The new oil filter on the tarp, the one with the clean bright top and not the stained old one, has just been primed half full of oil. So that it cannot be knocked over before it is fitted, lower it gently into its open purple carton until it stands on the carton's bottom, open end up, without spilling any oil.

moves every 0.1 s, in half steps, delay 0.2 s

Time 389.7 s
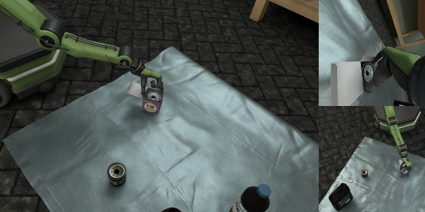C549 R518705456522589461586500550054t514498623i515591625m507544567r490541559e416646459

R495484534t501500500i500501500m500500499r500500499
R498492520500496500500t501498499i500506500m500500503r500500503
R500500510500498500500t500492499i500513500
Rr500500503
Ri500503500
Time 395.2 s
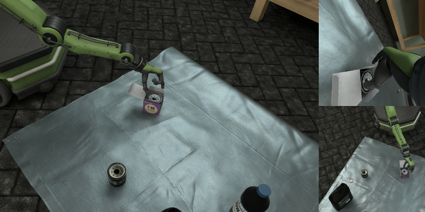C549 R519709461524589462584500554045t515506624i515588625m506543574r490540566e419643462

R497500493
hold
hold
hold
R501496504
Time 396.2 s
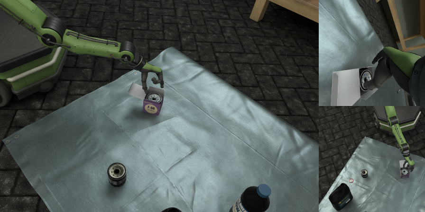C549 R518705463522589461582505558045t515506624i515588625m506543574r490540566e418644463

R433486529486472517500
R427494527489474514500
R428506523492476510500
R437512519492480509500
R452524514495486505500
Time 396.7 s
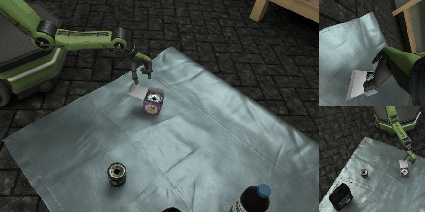C549 R501701471521588457564521574045t515506624i515588625m506544574r490540566e406653468

R470536508
R485544505
R496542501
R507536497500502500500
R515524495500504500500
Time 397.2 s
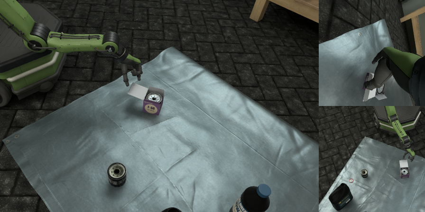C549 R494710473522587456559524577045t515506624i515588625m506544574r490540566e399657470

R517504496
R513486497
R511476498
R511472498
R511472496
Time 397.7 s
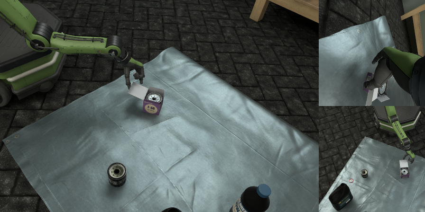C549 R497710472521587456560524576045t515506624i515588625m506543574r490540566e403655469

R511474496
R511478496500502500500
R511482498
R509488498
R504494499
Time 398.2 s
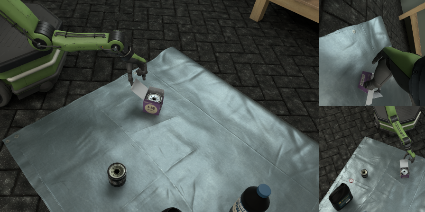C549 R500704471521587455561524575045t515506624i515588625m506544574r490540566e406653468

hold
hold
R496498501
R491496502
R487482505500498500500
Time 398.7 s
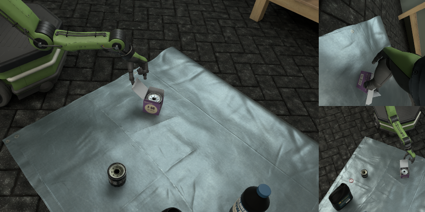C549 R500703471521587455561524575045t515506624i515588625m506544574r490540566e406653468

R483466504500496502500
R489444504500496500500
R496428501500496500500
R502420498
R507420497
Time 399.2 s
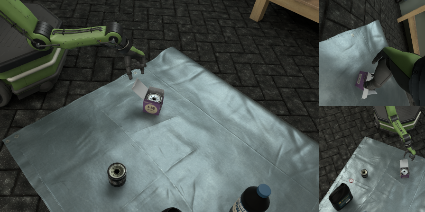C549 R497692472522587456559524577045t515506624i515588625m506543574r490540566e404654470

R509432498
R506448499
R504468499
R502486498
R500494498
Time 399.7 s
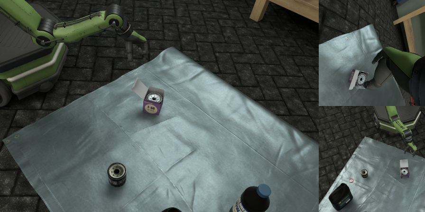C549 R499676471522587456559524577045t515506624i515588625m506543574r490540566e409651470

hold
R500500500
hold
hold
hold
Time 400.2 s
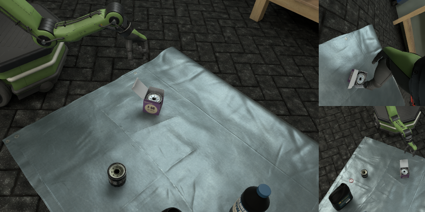C549 R499676471522587456559524577045t515506624i515588625m506543574r490540566e409651470

hold
hold
hold
hold
hold
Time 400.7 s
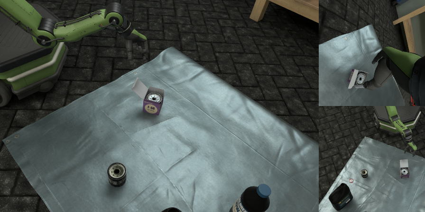C549 R499676471522587456559524577045t515506624i515588625m506544574r490540566e409651470

hold
hold
hold
hold
hold
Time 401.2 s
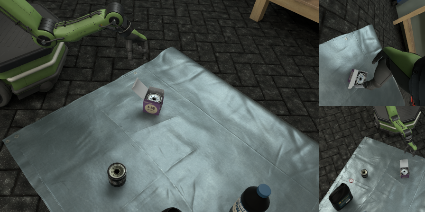C549 R499676471522587456559524577045t515506624i515588625m506543574r490540566e409651470

hold
hold
hold
